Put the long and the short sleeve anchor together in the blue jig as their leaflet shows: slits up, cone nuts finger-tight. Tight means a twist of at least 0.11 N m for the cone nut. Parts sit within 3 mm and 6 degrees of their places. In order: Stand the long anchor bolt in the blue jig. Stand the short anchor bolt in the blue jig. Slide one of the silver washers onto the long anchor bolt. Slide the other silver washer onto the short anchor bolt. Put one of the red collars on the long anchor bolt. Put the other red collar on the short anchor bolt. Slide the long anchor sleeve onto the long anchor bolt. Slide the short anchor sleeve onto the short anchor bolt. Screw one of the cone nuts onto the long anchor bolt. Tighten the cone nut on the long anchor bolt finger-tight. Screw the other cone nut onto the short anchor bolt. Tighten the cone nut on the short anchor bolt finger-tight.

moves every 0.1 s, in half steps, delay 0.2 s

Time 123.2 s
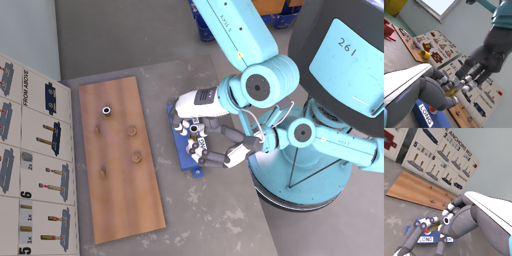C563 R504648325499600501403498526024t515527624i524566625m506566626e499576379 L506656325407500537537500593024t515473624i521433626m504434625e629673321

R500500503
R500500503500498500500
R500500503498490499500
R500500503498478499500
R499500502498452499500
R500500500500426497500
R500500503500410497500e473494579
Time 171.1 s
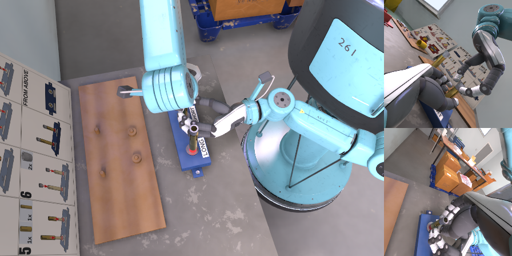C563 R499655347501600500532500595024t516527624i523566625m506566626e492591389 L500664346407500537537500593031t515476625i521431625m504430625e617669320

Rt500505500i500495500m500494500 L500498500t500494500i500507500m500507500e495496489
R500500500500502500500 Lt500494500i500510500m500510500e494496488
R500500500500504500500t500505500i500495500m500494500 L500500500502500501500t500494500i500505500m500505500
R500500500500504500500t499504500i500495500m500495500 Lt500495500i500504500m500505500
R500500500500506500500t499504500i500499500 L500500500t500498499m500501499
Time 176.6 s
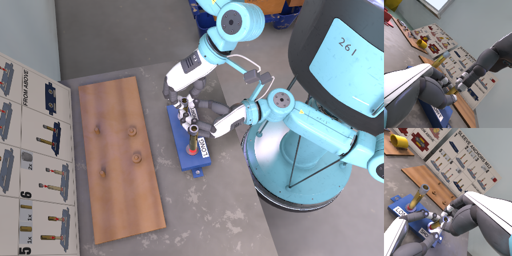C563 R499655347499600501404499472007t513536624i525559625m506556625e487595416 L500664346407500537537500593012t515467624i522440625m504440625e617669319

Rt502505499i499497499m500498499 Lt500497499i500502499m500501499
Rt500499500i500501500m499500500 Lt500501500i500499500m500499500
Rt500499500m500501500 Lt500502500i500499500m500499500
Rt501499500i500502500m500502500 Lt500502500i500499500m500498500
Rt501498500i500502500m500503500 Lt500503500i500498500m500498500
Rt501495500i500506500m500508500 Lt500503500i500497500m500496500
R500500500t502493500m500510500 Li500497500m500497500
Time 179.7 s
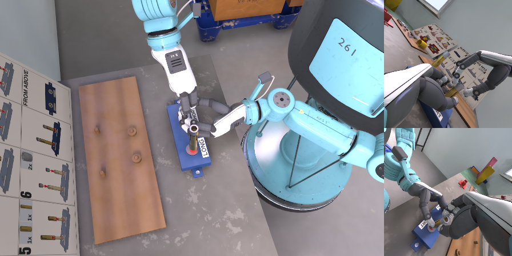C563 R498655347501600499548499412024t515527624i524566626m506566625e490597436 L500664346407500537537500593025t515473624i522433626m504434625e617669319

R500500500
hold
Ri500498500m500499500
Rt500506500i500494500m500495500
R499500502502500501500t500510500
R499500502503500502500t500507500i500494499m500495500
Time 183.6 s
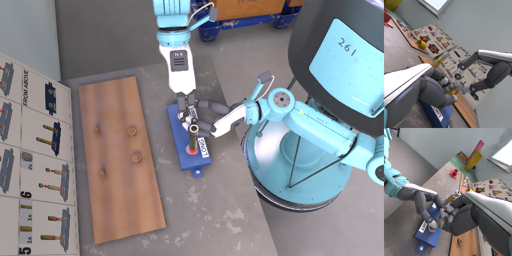C563 R499655347501600501511501401007t513536624i525558625m506559624e492597442 L500664346407500537537500593012t515467624i521440625m504440625e616668317

R502498501500528500500
R500498500500512500500
Rt507523490i497489496m500488495
hold
R500500500500506500500
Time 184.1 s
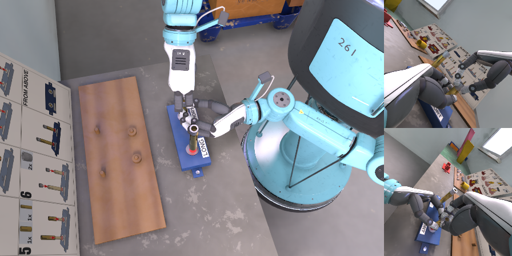C563 R499655348501600501493501400007t515537623i524558625m505560624e493597443 L500664346407500537537500593012t515467624i521440625m504440625e616668317

R500500500503534500500e497494490
R500500500503560500500
R501500498500548500500
R498500499497522500500
hold
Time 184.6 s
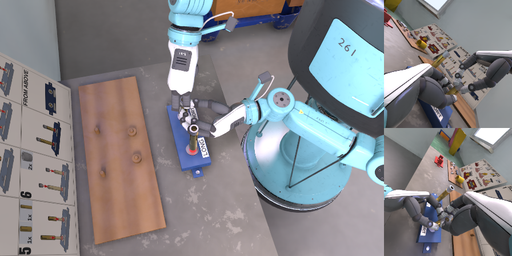C563 R499655347501600501464501407007t514537623i524557625m506561625e492596441 L500664346407500537538500593012t515467624i521440625m504440625e616668317

hold
R500500500500528500500
R500500500500550500500t510523490m499487494
R498500499500538500500
R498500499500516500500
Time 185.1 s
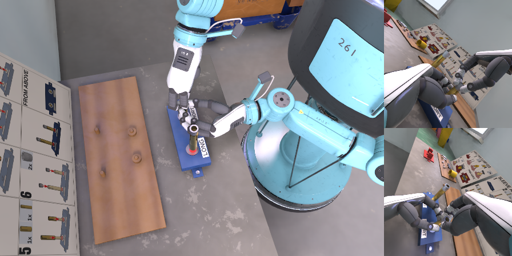C563 R499655347501600500451500413007t513537623i524557625m506561625e491597438 L500664346407500537537500593012t515467624i521440625m504439625e616668317

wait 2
Rt509517493i498493497m500490495 Lt501494499i500505499
Rt503506498i499498499m500496498 Lt500498500i500502500m500501500
Rt500499500i500501500m500501500 Lt500501500i500499500m500499500
Rt500499500i500502500m500501500 Lt500501500m500499500
R499500502t501499500i500502500m500502500 Lt500502500i500498500m500498500
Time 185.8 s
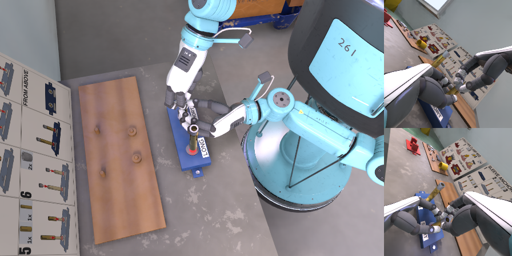C563 R499655347500600500441500419010t512535623i524558625m505562625e491597437 L500664346407500538538500593015t515468625i521438626m504438626e616668317

Rt501499500i500502500m500502500 Lt500503500i500498500m500497500
Rt502494500i500506500m500505500 Lt500504500i500496500m500496500
Rt502493500i500507500 Lm500496500
Rm501502500
Rt501498501m501499500 Lt500501500
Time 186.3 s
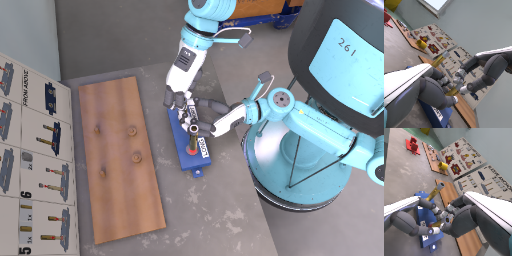C563 R499655347500600500441500419020t513530624i524564625m505567625e491597437 L500664346407500538538500593023t515472625i521435626m504434626e616668317

Rt501500501i500500501
hold
Rt501500500
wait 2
R500490500t500495500i500505500m500505500 L501500498t500504500i500496500m500497500
R500478500t500493500i500507500m500507500 L504500498e499496487
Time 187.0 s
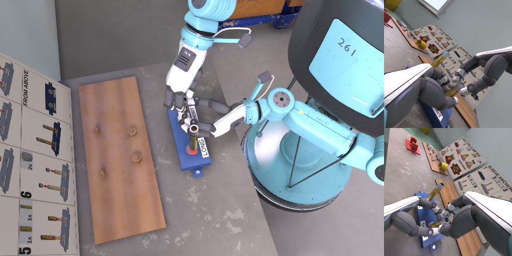C563 R499655347501600500441500419023t515528624i524566626m506566625e491597437 L500664346407500537537500593024t515473624i521434626m504433626e616668317

R500466500 L513500495e502496477
R500460500 L520500492e510500475
R500452500 L525500489e524508487
R499444504 L531500488
R496442517 L540500485
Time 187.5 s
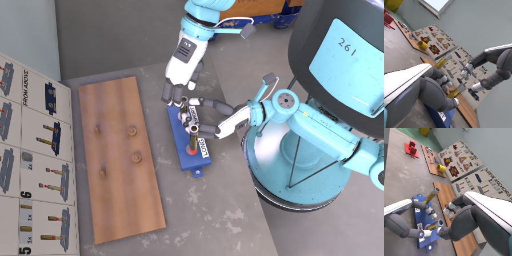C563 R499646347501600500441500419037t515521624i524573626m506573625e491593438 L504664345407500537537500593032t515477625i521430626m504430626e618669313

R492446531 L548500480
R489460546 L556500476
R488474555 L559500476
R488486551 L553500477
R490492542 L546500481
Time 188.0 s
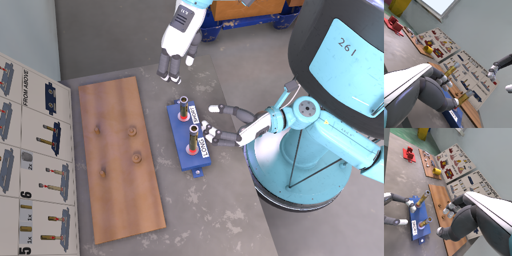C563 R496634357500600500441500419037t515521624i524573626m506573625e496592449 L517664340407501538538500593032t515477625i521430626m504430626e631671308

R491496530 L535500486e540504496
R494496523 L524498490e531504505
R496498512 Le517502504
hold
L500502500
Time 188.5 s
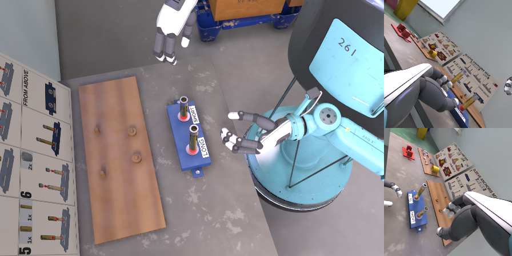C563 R495633364500600500441500419037t515521624i524573626m506573625e500594457 L526664336407501538538500593032t515477625i521430626m504430626e640672306

hold
hold
hold
hold
hold
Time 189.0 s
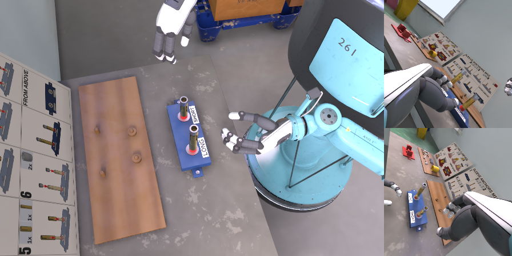C563 R494633364501600500441500419037t515521624i524573626m506573625e500594456 L526664336407500537537500593032t515477625i521430626m504430626e640672306

hold
hold
hold
hold
hold
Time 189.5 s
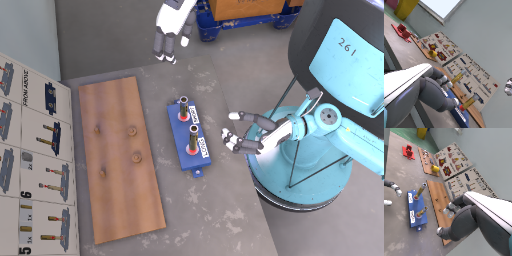C563 R494633364501600500441500419037t515521624i524573626m506573625e500594456 L526664336407500537537500593032t515477625i521430626m504430626e640672306

done
